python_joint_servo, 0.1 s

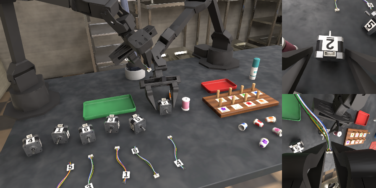R joints 48 11 89 20 60 37, 337 -70 181, 1 46 -89, -7 89 46, 9. L joints 72 36 88 127 -46 95, 336 -12 21, 66 -15 -74, -22 -98 0, 63. Camera 865 -287 419, -82 29 -50, 37 93 -6
right.servo_j([0.840, 0.190, 1.549, 0.351, 1.054, 0.649])
right.gripper.move(0.009)
left.servo_j([1.265, 0.622, 1.533, 2.209, -0.809, 1.651])
left.gripper.move(0.063)

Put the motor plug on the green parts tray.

right.servo_j([0.847, 0.177, 1.579, 0.345, 1.036, 0.593])
right.gripper.move(0.005)
left.servo_j([1.267, 0.616, 1.537, 2.225, -0.816, 1.633])
left.gripper.move(0.062)
